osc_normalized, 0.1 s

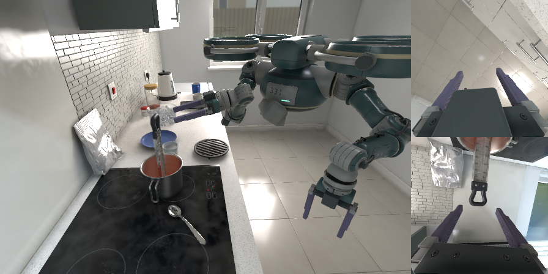R 517 -171 310, 77 -60 -22, 61 79 0, 80. L 397 295 63, 0 0 -100, 0 -100 0, 80. Camera 907 330 565, -63 -61 -48, -68 73 -2

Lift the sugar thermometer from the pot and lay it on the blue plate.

[0.024, -0.002, -0.068, 0.010, 0.014, -0.086, -1.00, 0.000, 0.000, 0.000, 0.000, 0.000, 0.000, -1.00]
